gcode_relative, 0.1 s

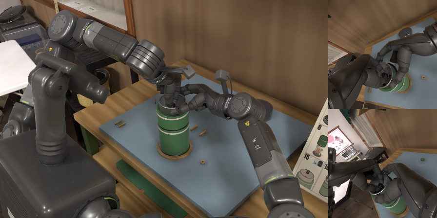R 446 -9 197, -58 72 -38, 78 62 -1, 71, tips 15 4 124, 24 91 125, 6 90 125, -10 43 56, -22 42 51. L 438 1 191, 0 1 -100, -92 -40 0, 1, tips 14 -35 124, 16 -59 125, 7 -43 71, -10 -40 63, -21 -40 57. Base. Camera -84 -587 745, 52 62 -59, 74 -67 -6

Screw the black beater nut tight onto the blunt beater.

T1 G91 G1 X0.0 Y0.0 Z0.0 A0.0 B0.0 C0.0 S56.2
T2 G91 G1 X-0.4 Y-0.1 Z0.5 A0.0 B0.1 C-2.0 S0.0
